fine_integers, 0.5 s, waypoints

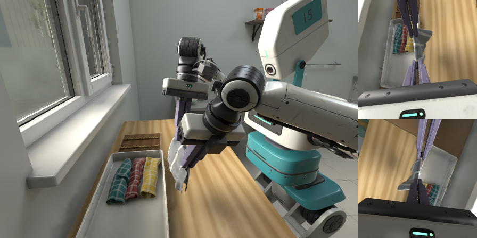R 509 101 238, 19 21 -96, 98 6 21, 3. L 511 196 208, 21 -52 -83, -98 -6 -20, 9. Base. Camera 633 606 485, -22 -91 -34, -97 24 -1
50937,10062,23815,-21001,-22912,-4474,311,51138,19571,20783,19890,-19766,7798,894,0,0,0

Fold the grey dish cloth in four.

48226,5021,24166,-20842,-24826,-308,113,47308,13475,18755,19119,-16623,8989,569,-22,-1,2
